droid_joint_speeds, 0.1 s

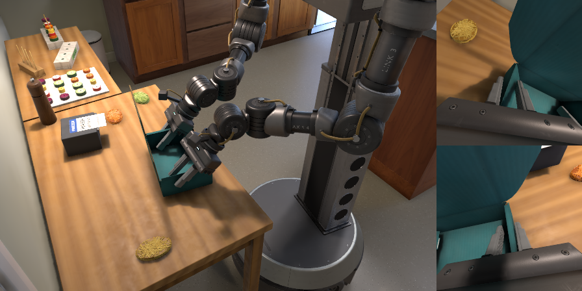R joints 5 6 -49 83 39 -46 15, 500 -103 25, 69 -2 -72, -3 -100 0, 25. L joints 4 6 -49 88 39 -46 26, 501 88 51, 72 -3 -69, 15 -97 20, 27. Torso joints 858. Base. Camera 625 727 707, -27 -71 -65, -93 37 -2

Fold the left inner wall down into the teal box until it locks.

[0.01, -0.01, 0.01, -0.02, -0.02, 0.00, 0.01, 0.78, 0.17, 0.10, -0.13, -0.20, -0.19, -0.05, -0.29, 0.83, 0.000, 0.000, 0.000, 0.00]
